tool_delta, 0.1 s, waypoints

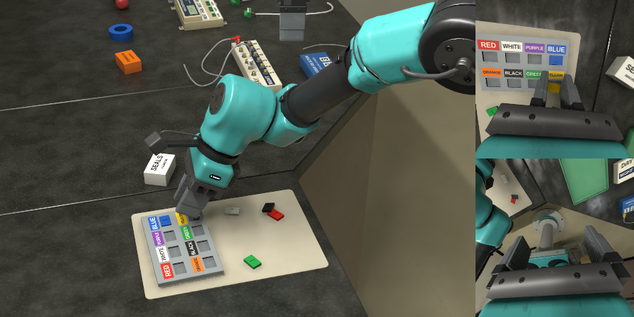R 79 488 1088, 0 100 0, 4 0 100, 94. L -92 718 904, -46 88 -10, -16 3 99, 23. Camera 1622, -1 57 82, 100 2 0

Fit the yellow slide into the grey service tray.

R500500500 L501502503506501489497
